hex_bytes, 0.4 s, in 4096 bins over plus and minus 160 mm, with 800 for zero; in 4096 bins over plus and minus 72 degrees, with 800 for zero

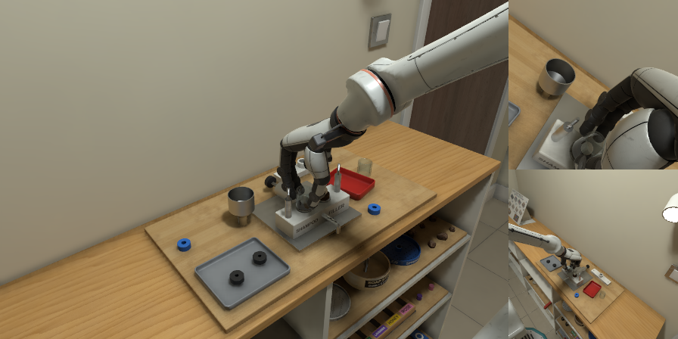R 85 476 677, 0 100 1, -60 -1 80, 28, tips 22 41 177, 34 88 178, 9 92 178, -14 60 82, -31 58 74. Base. Camera 577, -2 52 85, 100 4 0

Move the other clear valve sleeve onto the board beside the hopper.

8038006FF800800800E7C800800800800800800800800800800800800800800800800800800
